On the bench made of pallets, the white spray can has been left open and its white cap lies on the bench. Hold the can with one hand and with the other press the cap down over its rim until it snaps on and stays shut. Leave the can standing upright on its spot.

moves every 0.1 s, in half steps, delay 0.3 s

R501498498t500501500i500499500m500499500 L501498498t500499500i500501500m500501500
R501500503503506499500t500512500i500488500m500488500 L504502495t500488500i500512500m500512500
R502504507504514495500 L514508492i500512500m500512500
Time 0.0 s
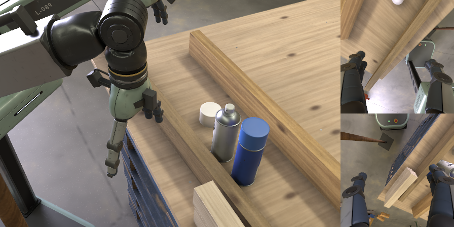C545 R488630360500600500546500589126t500425646i512574647m488574647e465579361 L490643472500600500454500411126t500575645i512426647m488426647e468592466

R505510515507526492500t500511499i500489499m500489499 L532520484t500489500i500511500m500511500
R511518526511534489500t500507499i500490499m500490499 L553534473t500493499i500511499m500511499
R516524536514540486500t500506500i500489500m500489500 L571544465t500494500i500511500m500511500
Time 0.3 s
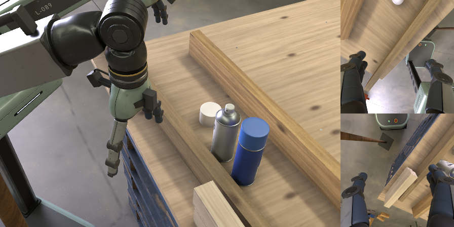C545 R488630360500600500547500588125t500428646i512570647m488570647e465578361 L490643472500600500454500411126t500572646i512429647m488429647e468592466

R518526541517542485500t500506500i500495500m500495500 L579550462t500494500i500510500m500510500
R518526543517544485500t500506500i500495500m500495500 L582552461t500494500i500505500m500505500
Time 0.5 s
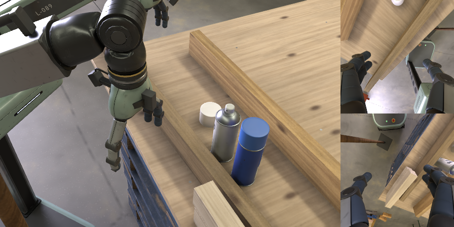C545 R488630361502600502552497586107t500437646i512561647m488561647e464579361 L492644471500600500454500411108t500563646i512438647m488438647e470593465

R516526543518544486500t500507500i500496500m500496500 L582552461t500493500i500503500m500503500
R516526543518544486500t500500501i500495500m500495500 L582552461t500499500i500504500m500504500
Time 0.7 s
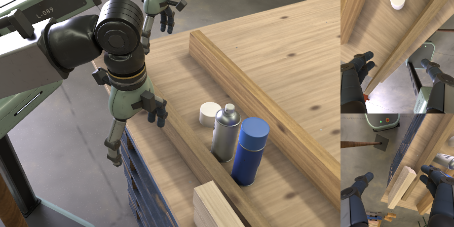C545 R489632364506600505560493580097t500441645i512555646m488555646e463581362 L497647468500600500454500411097t500559646i512445647m488445647e475595463

R518528543518544486500t500512501i500486500m500486500 L582554461t500488501i500514500m500514500
R518528543518544486500t500502500i500499500m500499500 L580556460t500497500i500501500m500501500
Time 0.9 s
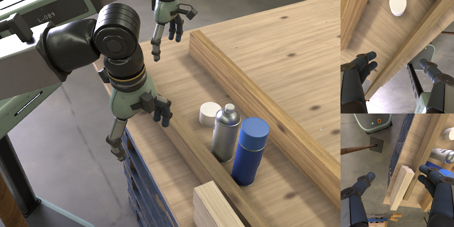C545 R491635367511599508569487571091t500445646i512553647m488553647e461583363 L504652466499600500454500411090t500556646i512449647m488449647e481598461

R518528543520544486500t500506499i500497500m500497500 L580558460t500489500i500506500m500506500
R516528543521542485500t500497499i500506500m500506500 L576560463t500503499i500493500m500493500
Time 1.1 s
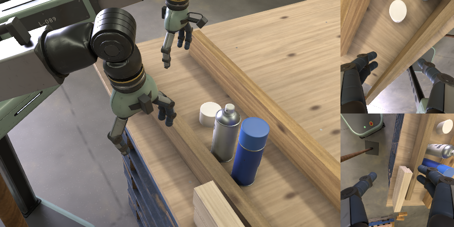C545 R492636370514598511575482564086t500447646i512550647m488550647e459586365 L509655463499600500454500411086t500553646i512450647m488450647e487601459

R515528544521542485500 L574564464i500495500m500495500
R517526545521542485500 L569570467
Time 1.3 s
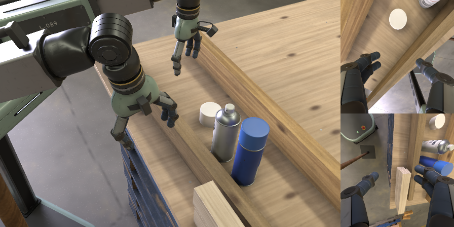C545 R494639375521597514583475550074t500453647i512543647m488543647e458589367 L517661459499600500454500411073t500547646i512458647m488458647e493605457

R517526545523542485500 L564576469
R516526541523542485500 L551574475
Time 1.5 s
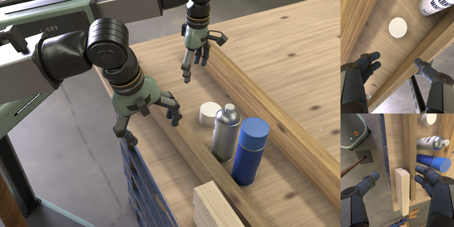C545 R496642378527595517587469538076t500452646i512545647m488545647e456592368 L524666456499600500454500411072t500545646i512456647m488456647e499609454

R513524537523540485500 L535570481
R510518530522536487500 L521556489
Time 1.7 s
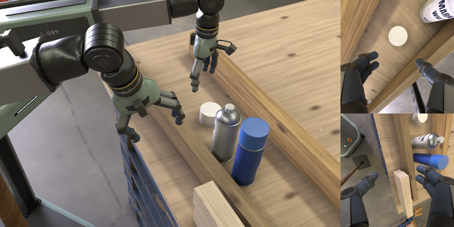C545 R497644382533593518589463526081t500450646i512548647m488548647e453595371 L530671454499600500454500411081t500550645i512452647m488452647e505613452

R507514522520532488500 L509540493
R503508514514522492500 L504522495
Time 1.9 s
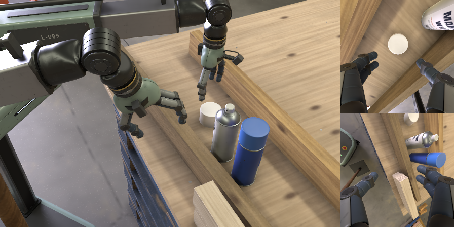C545 R499646386539590520590459513082t500450646i512549647m488549647e451598373 L534678452499600500454500411082t500550645i512451647m488451647e510618450

hold
hold
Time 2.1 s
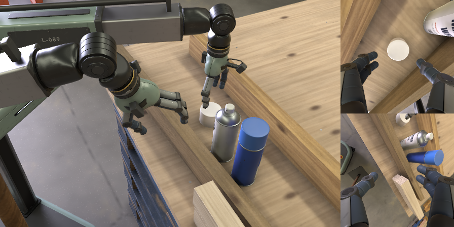C545 R500648389544587521589455500082t500450646i512549647m488549647e449601374 L537683451500600500454500411082t500550645i512451647m488451647e512623450

R501498498501502498500
hold
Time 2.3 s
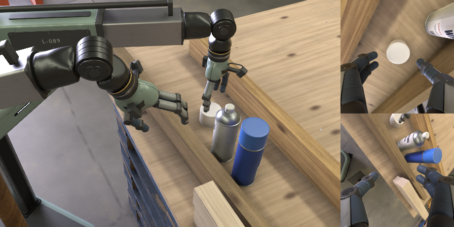C545 R501649390548585522588453491082t500450646i512549647m488549647e447603375 L537686450500600500454500411082t500550645i512451647m488451647e512625449

hold
L500498500
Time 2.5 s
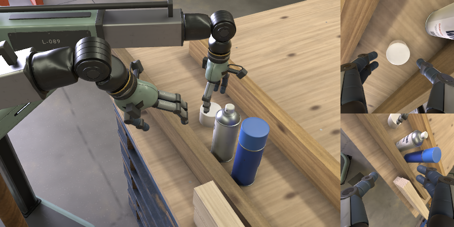C545 R501649391549584522587452489082t500450646i512549647m488549647e446603376 L537686450500600500454500411082t500550645i512451647m488451647e512625449

hold
hold
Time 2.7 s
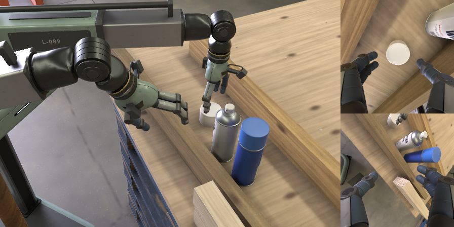C545 R501649390550584521587452489082t500450646i512549647m488549647e446604376 L537686450500600500454500411082t500550645i512451647m488451647e512625449

R499498497 L498496499
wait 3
R498498499 L501500498
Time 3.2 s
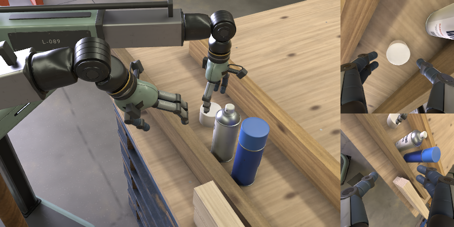C545 R501649390550584521587452489082t500450646i512549647m488549647e446604376 L537686450500600500454500411082t500550645i512451647m488451647e512625449

L499514497
L495532496
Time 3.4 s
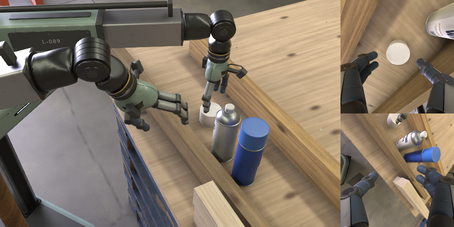C545 R501649390550584521587452489082t500450646i512549647m488549647e446604376 L537686450500600500454500411082t500550645i512451647m488451647e512625449

L495556496
L495572496
L496568499
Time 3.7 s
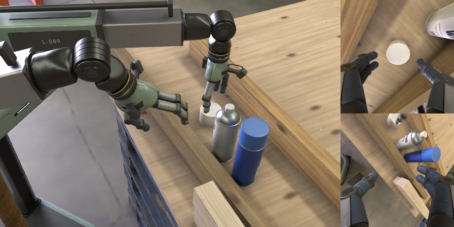C545 R501649390550584521587452489082t500450646i512549647m488549647e446604376 L537686450500600500454500411082t500550645i512451647m488451647e512626449

L496552499t500492500i500505500m500505500
L498530499t500487500i500512500m500512500
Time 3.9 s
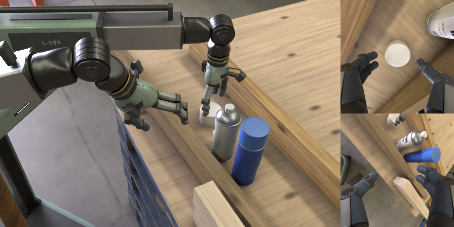C545 R501649390550584521587452489082t500450646i512549647m488549647e446604376 L537690450500600500454500411082t500550645i512451647m488451647e512629449

hold
L500506500t500497500i500503500m500503500
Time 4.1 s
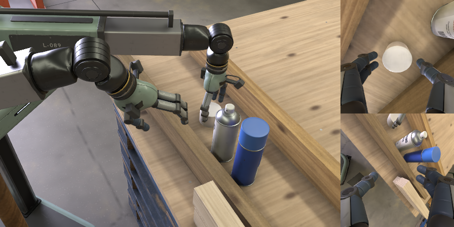C545 R501649390550584521587452489082t500450646i512549647m488549647e446604376 L537697450500600500454500411082t500550645i512451647m488451647e512634449

Lt500486498i500510499m500510499
Lt500474493i500519496m500519496
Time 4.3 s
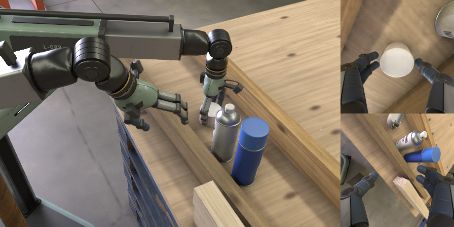C545 R501649390550584521587452489082t500450646i512549647m488549647e446604376 L537700450500600500454500411071t500544645i512456647m488456647e512637449

Lt500468490i500525494m500525494
Lt500474493i500521496m500521496
